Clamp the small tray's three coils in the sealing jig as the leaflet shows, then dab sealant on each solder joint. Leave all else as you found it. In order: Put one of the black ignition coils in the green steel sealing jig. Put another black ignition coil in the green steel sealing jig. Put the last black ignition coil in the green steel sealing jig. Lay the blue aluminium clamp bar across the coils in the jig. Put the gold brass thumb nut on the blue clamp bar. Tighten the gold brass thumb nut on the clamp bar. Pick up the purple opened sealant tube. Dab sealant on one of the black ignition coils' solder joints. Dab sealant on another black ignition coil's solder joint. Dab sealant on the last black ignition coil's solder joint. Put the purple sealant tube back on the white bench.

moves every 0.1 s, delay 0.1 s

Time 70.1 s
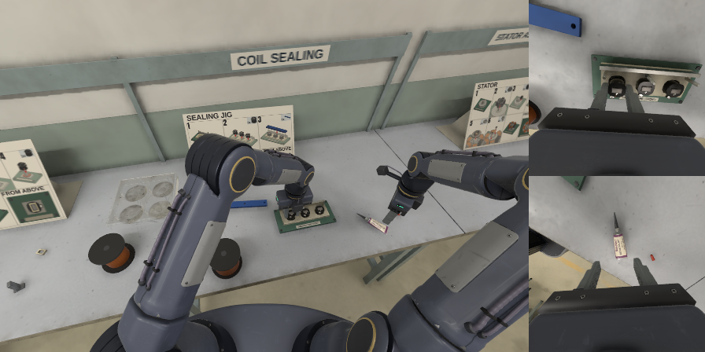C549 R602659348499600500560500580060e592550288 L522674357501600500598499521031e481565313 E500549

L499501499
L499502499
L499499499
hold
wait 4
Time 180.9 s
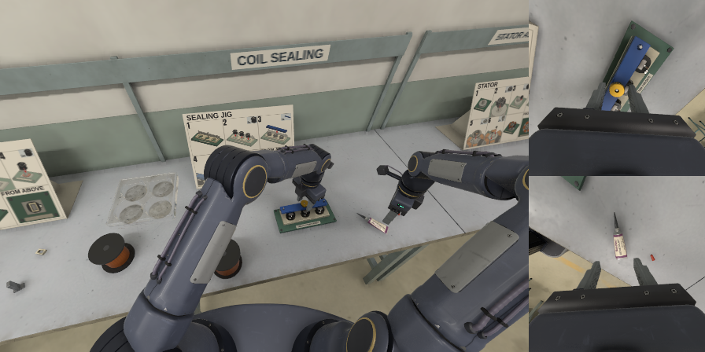C549 R602659348499600500560500580060e592550288 L535670366500600500561500421041e486574317 E500549

L499499499500472500500
L499499499500484500500
hold
hold
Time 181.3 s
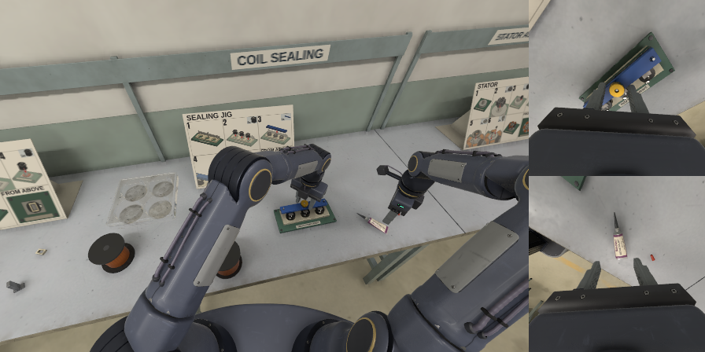C549 R601659348499600500560500580060e592550288 L535670366500600499583500444041e488574315 E500549

hold
hold
hold
hold
L499499499500500500496
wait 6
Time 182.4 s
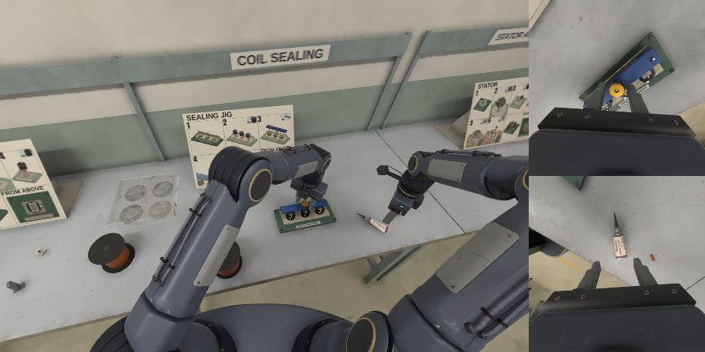C549 R602659348499600500560500580060e592550288 L535670366500600499582500443037e488574315 E500549

L499499499500500499496
hold
L499499499500500500496
hold
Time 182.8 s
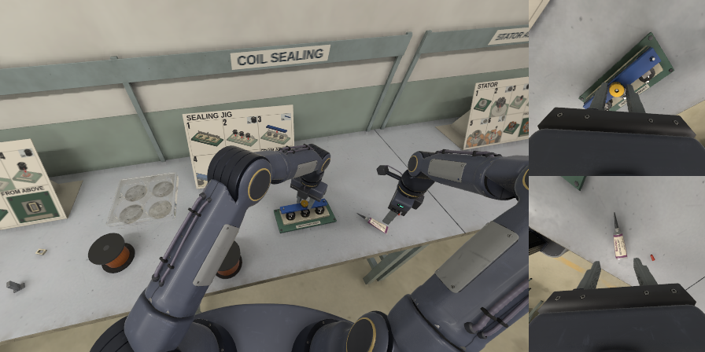C549 R601659348499600500560500580060e592550288 L535670366501600499582499443029e487573315 E500549

L499499499500500500496
hold
L499499499500500500496
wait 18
L499499499500505500500
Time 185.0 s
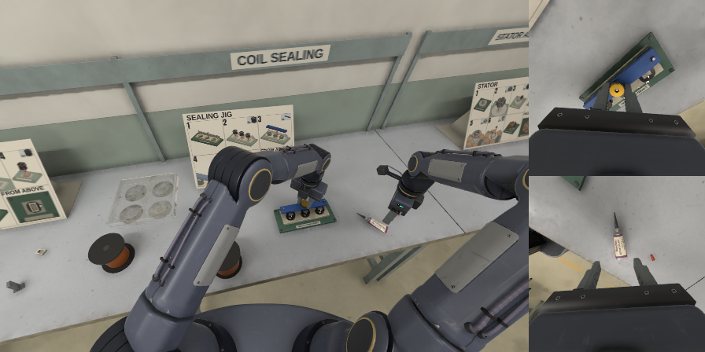C549 R601659348499600500560500580060e592550288 L535670366500600499582499443026e488574315 E500549

L499499499500520500500
L499499499500533500500
L499499499500540500500
L499499499500541500500
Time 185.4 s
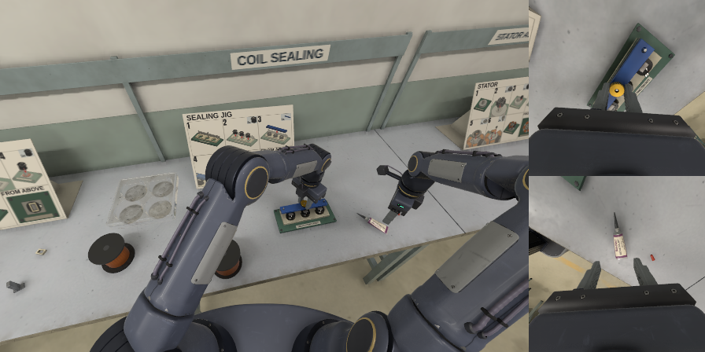C549 R602659348499600500560500580060e592550288 L535670366500600499560499420026e486574316 E500549

L499499499500541499500
L499499499500540499500
L499499499500540500500
L499499499500541500500
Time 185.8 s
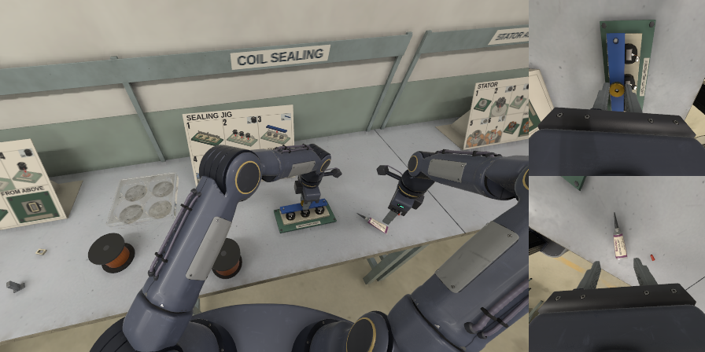C549 R601659348499600500560500580060e592550288 L535670365500600499504499400026e483575319 E500549

L499499499500541500500
L499499499500540500500
L499499499500541500500
L499499499500540500500
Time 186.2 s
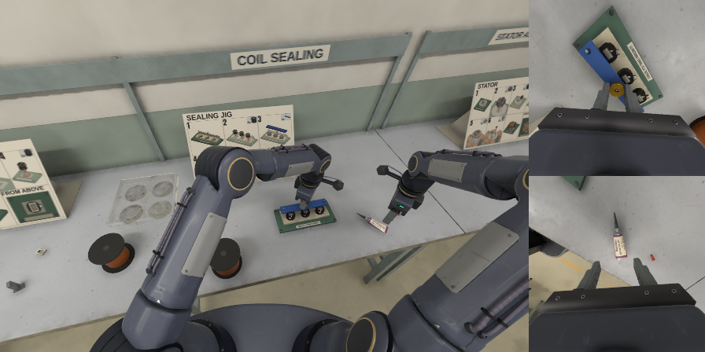C549 R602659348499600500560500580060e592550288 L535670365499600500447499415026e480577321 E500549

L499499499500541500500
L499499499500541500500
L499499499500540500500
L499499499500540500500
